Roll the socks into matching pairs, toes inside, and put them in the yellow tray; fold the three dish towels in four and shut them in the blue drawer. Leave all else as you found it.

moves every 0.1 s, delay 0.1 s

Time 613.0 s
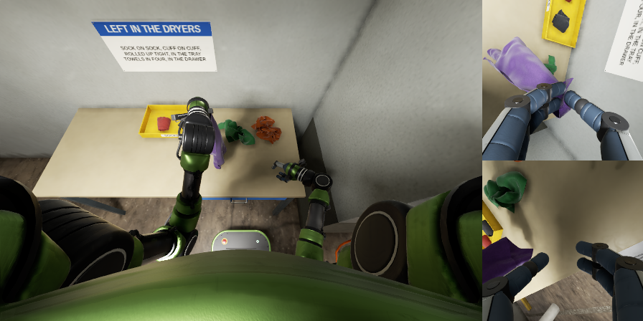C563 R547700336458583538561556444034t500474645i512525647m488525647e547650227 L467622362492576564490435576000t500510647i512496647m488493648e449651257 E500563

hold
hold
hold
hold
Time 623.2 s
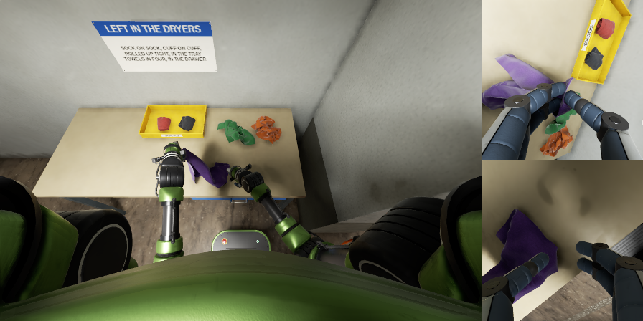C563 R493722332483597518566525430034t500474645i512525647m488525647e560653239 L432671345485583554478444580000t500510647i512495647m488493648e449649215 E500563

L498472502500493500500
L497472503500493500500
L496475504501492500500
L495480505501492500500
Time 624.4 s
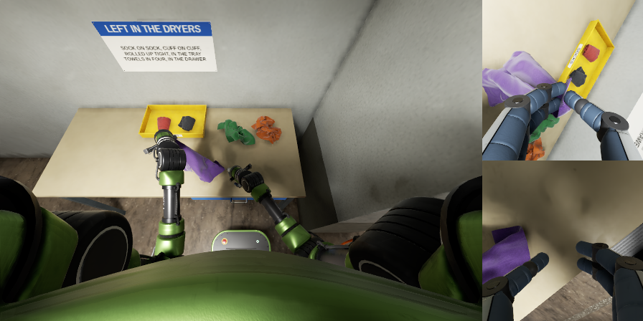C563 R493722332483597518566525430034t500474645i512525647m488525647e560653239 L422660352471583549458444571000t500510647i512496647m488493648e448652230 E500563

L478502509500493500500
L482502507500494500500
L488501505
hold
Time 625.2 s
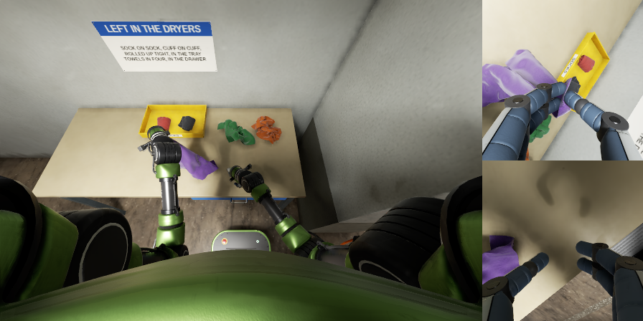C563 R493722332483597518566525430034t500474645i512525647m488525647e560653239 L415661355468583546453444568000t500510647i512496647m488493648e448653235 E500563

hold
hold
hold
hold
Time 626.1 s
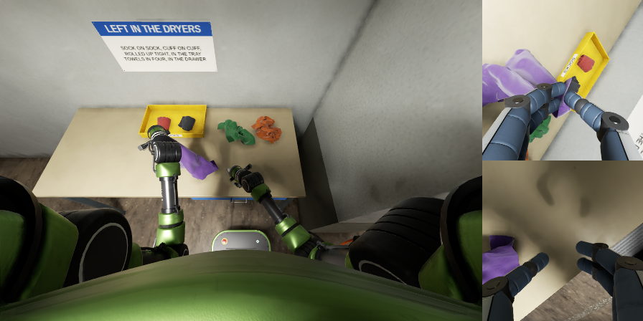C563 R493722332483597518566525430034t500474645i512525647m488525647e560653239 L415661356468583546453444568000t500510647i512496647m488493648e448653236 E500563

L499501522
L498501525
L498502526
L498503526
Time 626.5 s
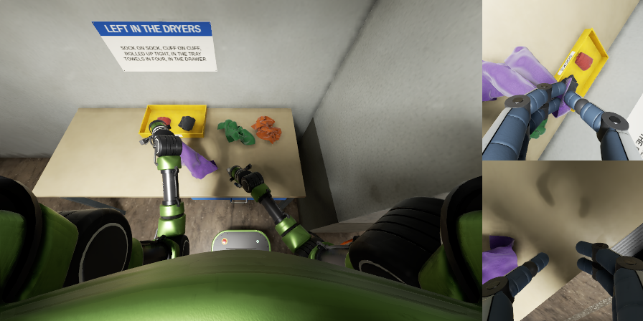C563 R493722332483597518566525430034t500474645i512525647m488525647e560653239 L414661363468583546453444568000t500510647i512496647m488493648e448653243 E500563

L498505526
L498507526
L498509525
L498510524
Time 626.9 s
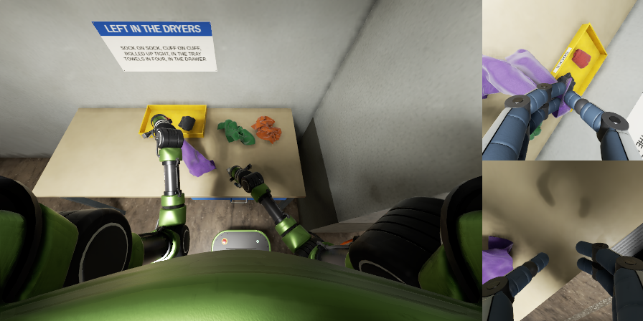C563 R493722332483597518566525430034t500474645i512525647m488525647e560653239 L413663371468583546453444568000t500510647i512496647m488493648e447653250 E500563

L498511523
L498512523
L498514520
L498514519
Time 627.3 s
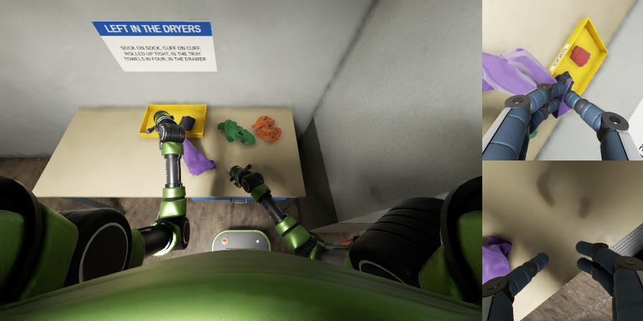C563 R493722332483597518566525430034t500474645i512525647m488525647e560653239 L412667379468583546453444568000t500510647i512496647m488493648e446652257 E500563

L498513515
L499510511
L499506506
L500503502
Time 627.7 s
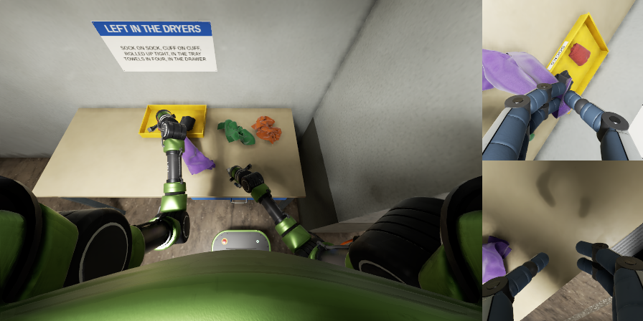C563 R493722332483597518566525430034t500474645i512525647m488525647e561653239 L412672384468583546453444568000t500510647i512496647m488493648e446651261 E500563

hold
hold
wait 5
L501499499
R501500500
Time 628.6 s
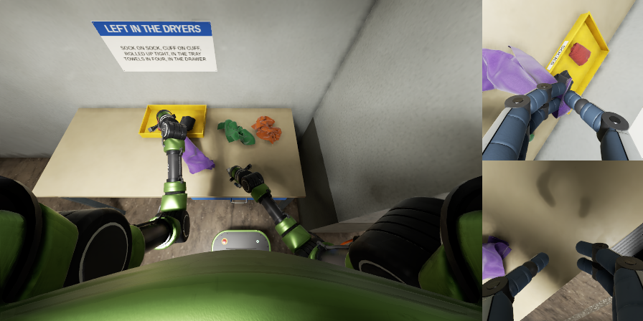C563 R493722332483597518566525430034t500474645i512525647m488525647e561653239 L412672384468583546453444568000t500510647i512496647m488493648e446651262 E500563

R502500500 L502499499 B500501500
R503500500 L503499499 B500502500
R504499499 L504499499 B500503500
R504499499 L504499499 B500504500
R505499499 L505499499 B500504500
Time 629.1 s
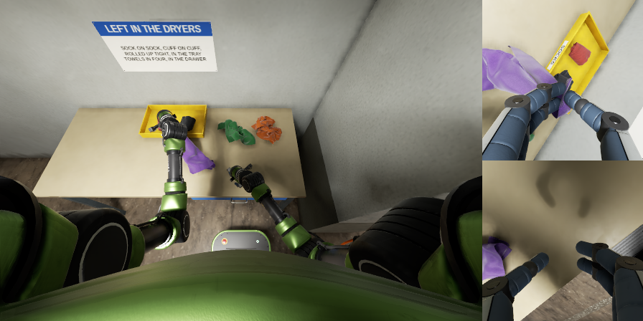C563 R493722332482597518566525430034t500474645i512525647m488525647e560653239 L412672384468583546453444568000t500510647i512496647m488493648e446651262 E500563

R506500499 L506499499 B500505500
R507500498 L507499499 B500505500
R509500499 L509499499 B500506500
R509499499 L509500499 B500507500
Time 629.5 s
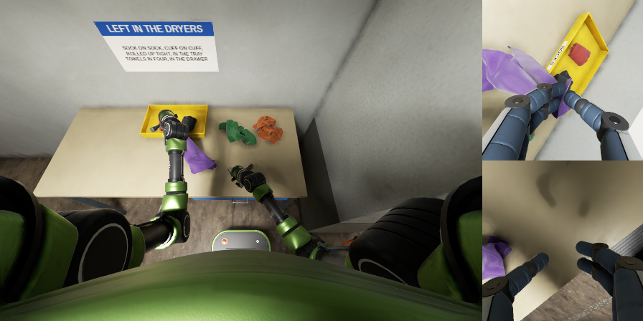C563 R497723335482597518566525430034t500474645i512525647m488525647e562653241 L415672388468583546453444568000t500510647i512496647m488493648e448651265 E500563

R510499499 L510499499 B500508500
R510499499 L510500499 B500508500
R511499499 L511499499 B500509500
R513499499 L513499499 B500510500
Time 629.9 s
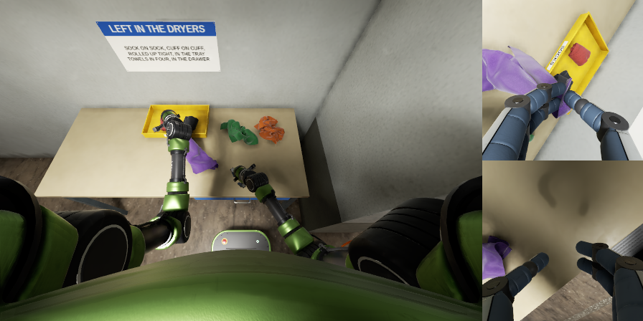C563 R495725338483597518566525430034t500474645i512525647m488525647e558655242 L414674391468583546453444568000t500510647i512496647m488493648e444653268 E500563

R514500499 L514499499 B500510500
R514500499 L514499499 B500510500
R515500499 L515499499 B500511500
R515499499 L516499499 B500512500
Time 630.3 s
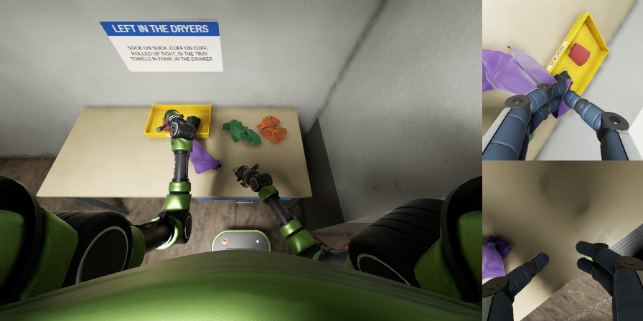C563 R499725336483597519566525429034t500474645i512525647m488525647e559656238 L418675389468583546453444568000t500510647i512496647m488493648e444654266 E500563

R516499500 L516499499 B500512500
R517499500500500499500 L516499499 B499513500
R518500500 L517499499 B499513500
R519500499 L518499499 B500514500
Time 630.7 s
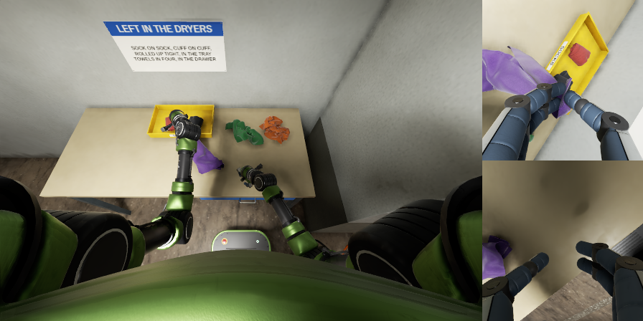C563 R504724336483597518566525429034t500474645i512525647m488525647e557654235 L423673388468583546453444568000t500510647i512496647m488493648e444652265 E500563

R518500498 L519499498 B500514500
R520500499 L520500499 B500515500
R520499500 L521500500 B500515500
R521499499 L520499499 B500516500
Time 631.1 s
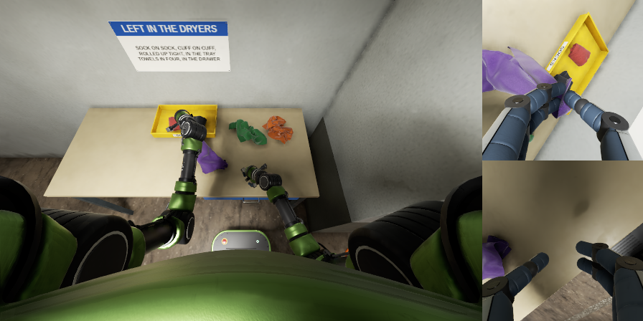C563 R512722335483597518566525429034t500474645i512525647m488525647e561652233 L431672389468583547453444568000t500510647i512496647m488493648e448651266 E500563

R521499500 L521499499 B500516500
R521500499 L521499499 B500516500
R522500499 L522499498 B500516500
R523500499 L523499499 B500517500
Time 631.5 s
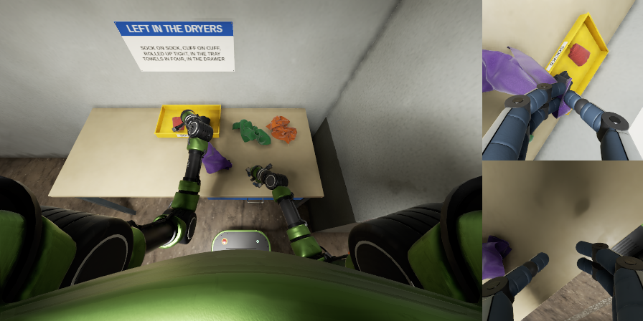C563 R518726337483597518567525430034t500474645i512525647m488525647e559655233 L437675389468583546453444568000t500510647i512496647m488493648e449654268 E500563

R523499499 L523499499 B500518500
R523499499 L523499499 B500518499
R523499500 L523500499 B499518499
R523499500 L524499499 B499518500
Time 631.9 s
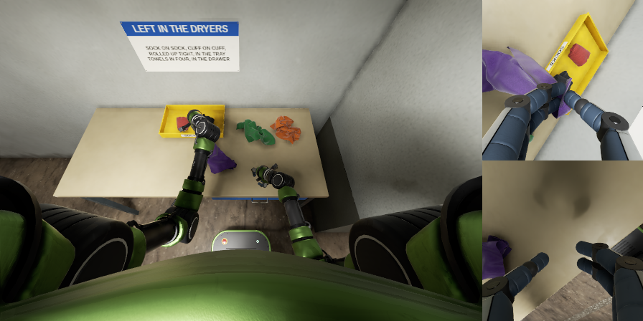C562 R523725341483597518566525429034t500474645i512525647m488525647e555654234 L442674394468583547453444568000t500510647i512496647m488493648e448652273 E500563

R524499499 L524499499 B500518501
R524499499 L525499499 B500518500
R525500499 L525500500 B500518500
R525500500 L525500500 B500518500
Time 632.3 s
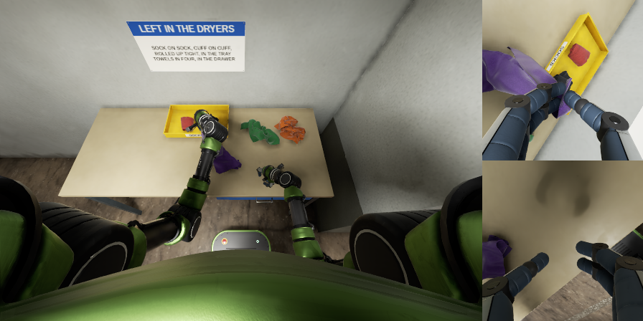C563 R529724335483597518566525429034t500474645i512525647m488525647e553653228 L448673388468583547453444568000t500510647i512496647m488493648e450651268 E500563

R525500499 L525499499 B500519500
R524500499 L524499499 B500519499
R524499499 L524499499 B500519500
R524499499 L524499498 B500518500
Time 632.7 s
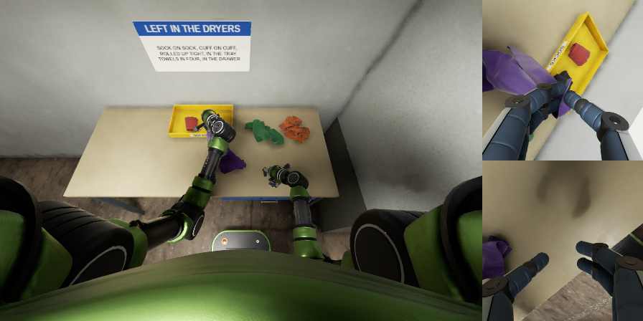C563 R536727336483597518566525429034t500474645i512525647m488525647e551656230 L456676390468583547454444568000t500510647i512496647m488493648e451653272 E500563

R525499500 L525499499 B500518500
R525500499 L525499499 B500518500
R525499500 L525499499 B500519500
R524499500 L524499499 B499519500
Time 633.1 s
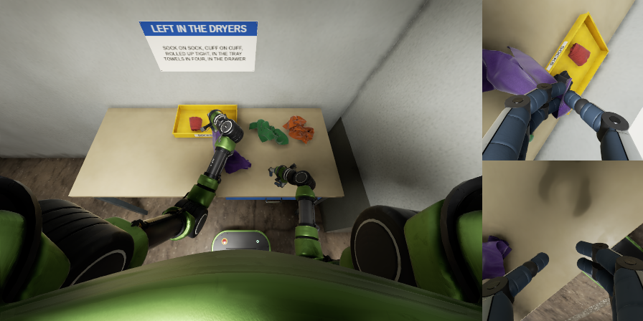C563 R542723337483597518566525429034t500474645i512525647m488525647e548653231 L461673390468583547453444568000t500510647i512496647m488493648e452649273 E500563

R524499499 L523499499 B499518500
R523499498 L523499499 B500518500
R524500498 L524499499 B500518500
R523500499 L524500499 B500518500
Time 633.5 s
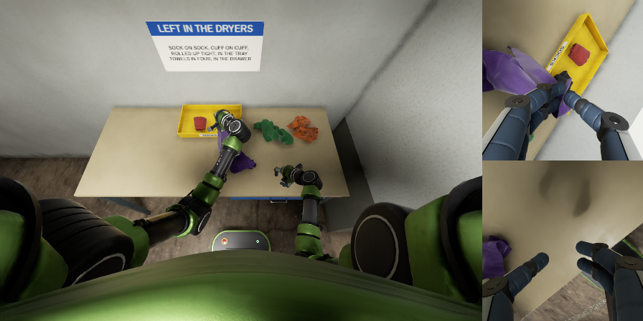C563 R557725338483597518567525430034t500474645i512525647m488525647e555655235 L475674390468583546453444568000t500510647i512496647m488493648e463650276 E500563

R523500500 L523500500 B500517500
R523499500 L522499499 B500517500
R522499500 L522499499 B500516500
R521499499 L522499499 B500516500
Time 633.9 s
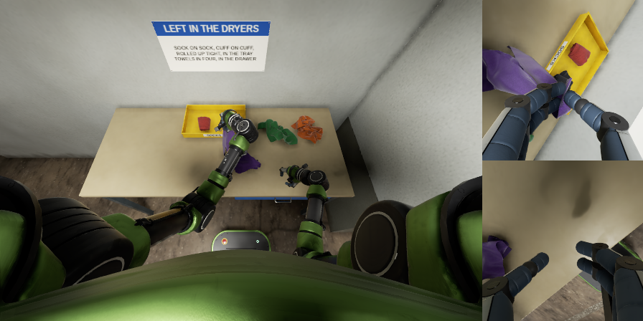C563 R566724335483597519566525429034t500474645i512525647m488525647e555654234 L485674389468583547454444568000t500510647i512496647m488493648e467648276 E500563

R521499499 L521499499 B500516499
R521499499 L521499499 B500516500
R520499499 L519499499 B500515500
R519499499 L519499499 B500515500
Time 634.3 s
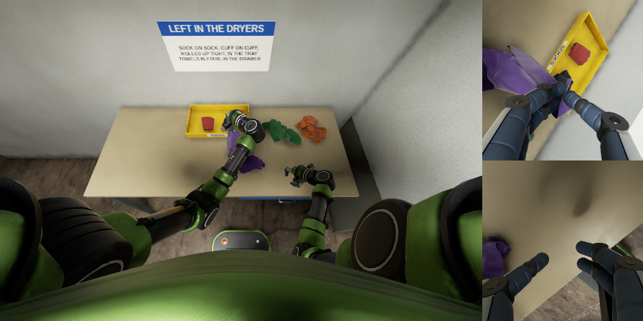C564 R568724332483597518567525430034t500474645i512525647m488525647e552654234 L486673384468583546453444568000t500510647i512496647m488493648e466646273 E500563

R519500499 L519499499 B500514500
R519500499 L518499498 B500514500
R518499499 L518499499 B500513500
R517499499 L517499499 B499513500
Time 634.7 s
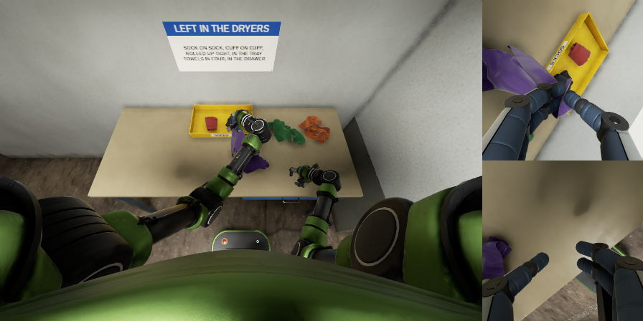C564 R578727334483597518567525430034t500474645i512525647m488525647e557658238 L497677386468583546453444568000t500510647i512496647m488493648e474648277 E500563

R516499499 L516499499 B499512500
R516499499 L515499499 B500512500
R515499499 L514499499 B500512500
R514499500 L514500499 B500511500
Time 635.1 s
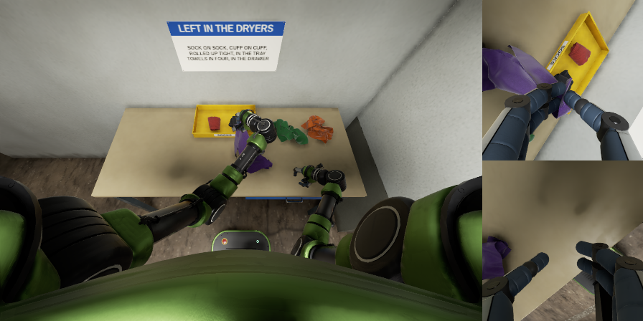C563 R579725338483597518567525430034t500474645i512525647m488525647e554655245 L498674390468583546453444568000t500510647i512496647m488493648e472643283 E500563

R513499500 L513499499 B500510500
R512499499 L512499499 B500509500
R512499499 L512499499 B500509500
R510499499 L510499499 B500508500
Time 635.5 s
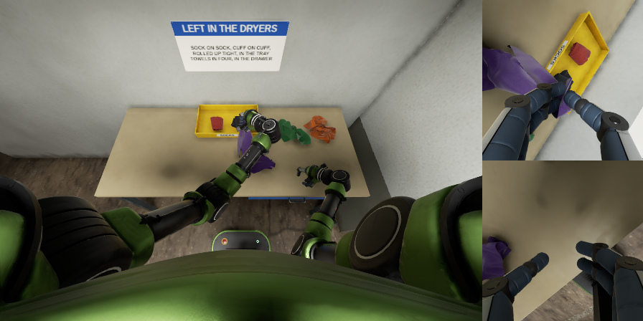C563 R587722339483597518566525429034t500474645i512525647m488525647e558653248 L506671392468583547453444568000t500510647i512496647m488493648e478639286 E500563

R509499499 L509499498 B500508500
R508499499 L508499499 B500507500
R508499499 L508499499 B500506500
R507499499 L507499499 B500505500
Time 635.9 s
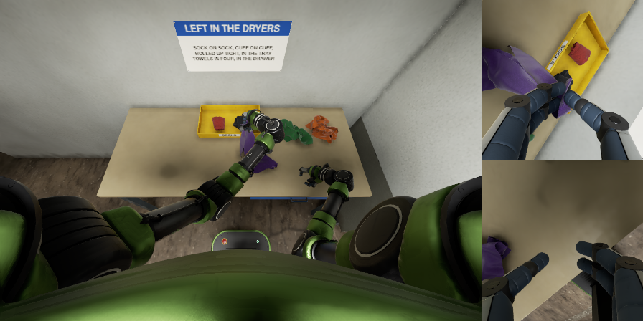C563 R587724336483597518566525429034t500474645i512525647m488525647e556655247 L506674389468583546453444568000t500510647i512496647m488493648e477640284 E500563

R507500499 L506499499 B500505500
R506500499 L505499499 B500504500
R504499499 L504499499 B500504500
R503499499 L503499499
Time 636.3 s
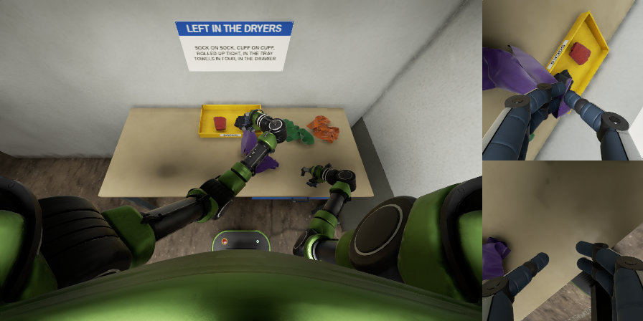C563 R592725335483597518566525429034t500474645i512525647m488525647e559655247 L511674388468583546453444568000t500510647i512496647m488493648e480639284 E500563

B500502500
R501499499 L501499498
hold
hold
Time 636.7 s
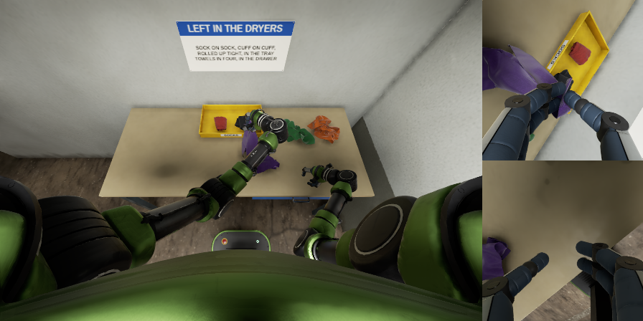C563 R593725335483597518566525429034t500474645i512525647m488525647e560655248 L512674388468583546453444568000t500510647i512496647m488493648e482639284 E500563

hold
L499499499
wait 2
R492499499500501500500
R484499499500502500500
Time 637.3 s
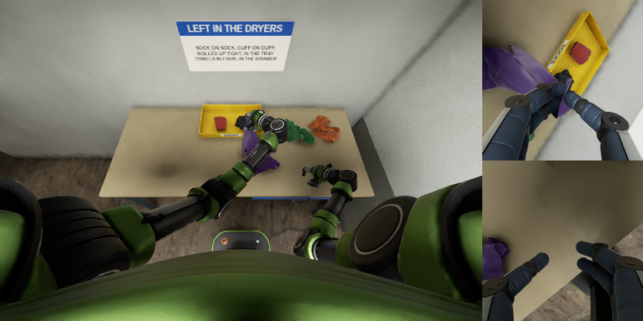C563 R593725335483597518566525429034t500474645i512525647m488525647e560655248 L512674388468583546453444568000t500510647i512496647m488493648e481639284 E500563

R473499499499504499500
R465499499499505499500
R458499499499506499500
R454500499499507499500
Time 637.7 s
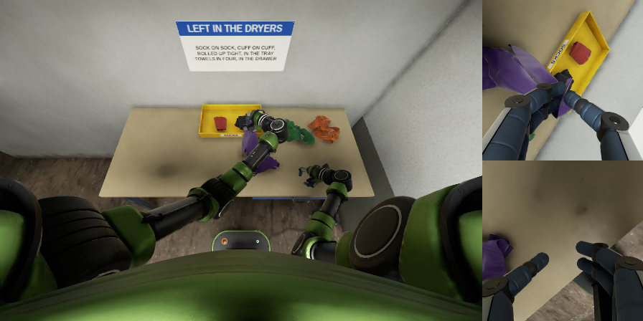C563 R587725335484597518564524427034t500474645i512525647m488525647e557655244 L512674388468583546453444568000t500510647i512496647m488493648e481639284 E500563

R452500499499507499500
R452500499499507499500
R453500499499507499500
R454501499499507499500
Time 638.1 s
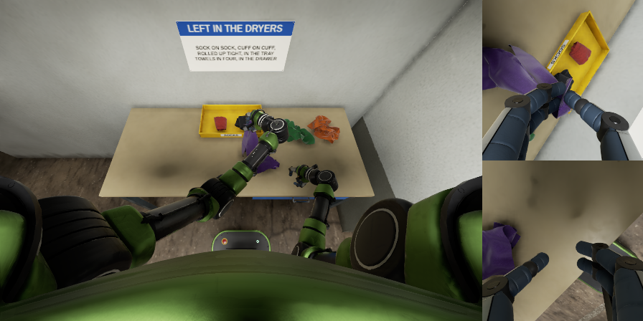C563 R573725335487598517559522422034t500474645i512525647m488525647e553655236 L512674388468583546453444568000t500510647i512496647m488493648e482639284 E500563

R456501500499507499500
R457502501499507499500
R458503504499507499500
R458505507499506499500
